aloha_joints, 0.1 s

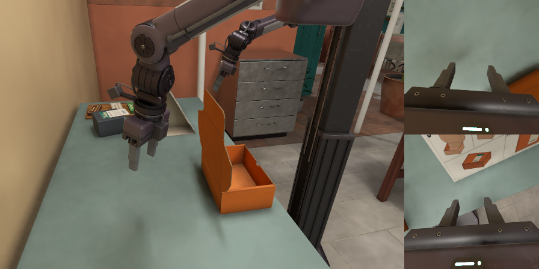R joints -35 49 -14 130 -23 -60 70, 312 -221 980, 38 0 -92, 0 -100 0, 48. L joints 66 65 -96 87 -50 -7 86, 488 373 970, 19 -9 -98, -38 -93 1, 61. Torso joints 945. Base. Camera 334 918 1314, 2 -89 -45, -100 -4 4
[1.157, 1.142, -1.679, 1.521, -0.864, -0.129, 1.506, 0.55, -0.607, 0.857, -0.243, 2.276, -0.395, -1.039, 1.214, 0.43, 0.945, 0.000, 0.000, 0.000]

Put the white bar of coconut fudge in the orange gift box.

[1.158, 1.143, -1.679, 1.527, -0.865, -0.133, 1.509, 0.55, -0.612, 0.861, -0.240, 2.277, -0.393, -1.035, 1.215, 0.43, 0.945, 0.044, -0.041, -0.107]
